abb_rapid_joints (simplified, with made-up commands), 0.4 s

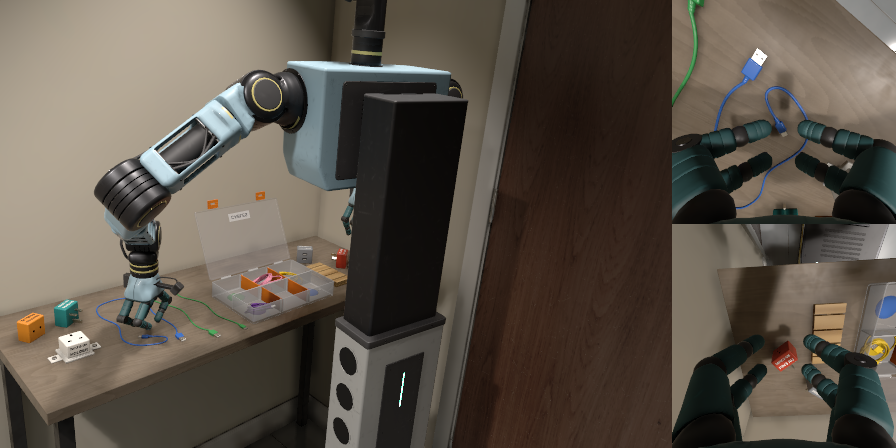R joints -7 -1 11 115 0 -109 -106, 360 -290 897, 0 0 -100, -10 99 0, 40, tips 19 -28 131, 19 28 131, -19 28 131, -19 -28 131. L joints -22 60 -20 104 46 -60 -25, 280 378 791, 0 0 -100, -63 78 0, 22, tips 19 19 109, 19 -19 109, -19 -19 109, -19 19 109. Torso joints 835. Base. Camera -864 750 1465, 75 -58 -33, -59 -80 8
T_ROB_R: MoveAbsJ [-6.6,-0.9,10.5,115.1,0.4,-108.5,-106.3], v10, fine, tool0;
T_ROB_R: g_MoveTo 39.7;
T_ROB_R: Set_thumb [18.6,-27.9,131.4];
T_ROB_R: Set_index [18.6,28.0,131.1];
T_ROB_R: Set_middle [-18.6,27.9,131.1];
T_ROB_R: Set_ring [-18.6,-27.6,131.3];
T_ROB_L: MoveAbsJ [-22.4,60.2,-19.5,104.3,46.0,-60.1,-25.4], v10, fine, tool0;
T_ROB_L: g_MoveTo 21.7;
T_ROB_L: Set_thumb [18.6,19.3,109.2];
T_ROB_L: Set_index [18.6,-18.7,109.2];
T_ROB_L: Set_middle [-18.6,-19.1,109.0];
T_ROB_L: Set_ring [-18.6,18.8,109.0];
Set_torso [834.9];
Set_base [0.0,0.0,0.0];

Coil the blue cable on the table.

T_ROB_R: g_MoveTo 39.9;
T_ROB_R: Set_thumb [18.6,-28.1,131.4];
T_ROB_R: Set_index [18.6,28.0,131.5];
T_ROB_R: Set_middle [-18.6,27.7,131.5];
T_ROB_R: Set_ring [-18.6,-28.0,131.4];
T_ROB_L: MoveAbsJ [-14.1,68.2,-32.7,104.5,50.2,-54.4,-79.5], v150, fine, tool0;
T_ROB_L: g_MoveTo 21.8;
T_ROB_L: Set_thumb [18.6,19.7,109.2];
T_ROB_L: Set_index [18.6,-18.6,109.3];
T_ROB_L: Set_middle [-18.6,-18.9,109.0];
T_ROB_L: Set_ring [-18.6,19.5,109.3];
